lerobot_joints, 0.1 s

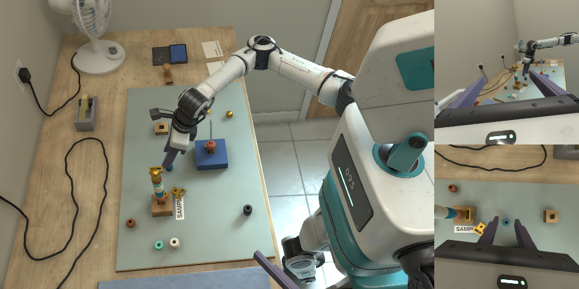R joints 84 52 -81 100 -109 83 56, 559 -276 82, 34 -4 -94, -13 -99 0, 46. L joints 1 45 22 134 -77 56 -30, 424 175 293, 56 -83 -7, -83 -55 -6, 128. Torso joints 377. Base. Camera 488 386 1015, -7 -60 -80, -99 11 1
{"right_j1.pos": 83.8, "right_j2.pos": 51.9, "right_j3.pos": -81.2, "right_j4.pos": 100.2, "right_j5.pos": -109.5, "right_j6.pos": 83.1, "right_j7.pos": 55.8, "right_grip.pos": 36, "left_j1.pos": 1.3, "left_j2.pos": 44.6, "left_j3.pos": 22.1, "left_j4.pos": 134.4, "left_j5.pos": -77.2, "left_j6.pos": 56.0, "left_j7.pos": -29.8, "left_grip.pos": 100, "t1.pos": 377.5, "forward.pos": 0.0, "left.pos": 0.0, "turn_left.pos": 0.0}

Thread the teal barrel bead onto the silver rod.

{"right_j1.pos": 82.7, "right_j2.pos": 51.9, "right_j3.pos": -81.6, "right_j4.pos": 100.1, "right_j5.pos": -110.5, "right_j6.pos": 81.9, "right_j7.pos": 56.0, "right_grip.pos": 36, "left_j1.pos": 1.4, "left_j2.pos": 44.6, "left_j3.pos": 22.0, "left_j4.pos": 134.4, "left_j5.pos": -77.3, "left_j6.pos": 56.0, "left_j7.pos": -29.8, "left_grip.pos": 100, "t1.pos": 377.4, "forward.pos": -0.1, "left.pos": 0.0, "turn_left.pos": 0.0}
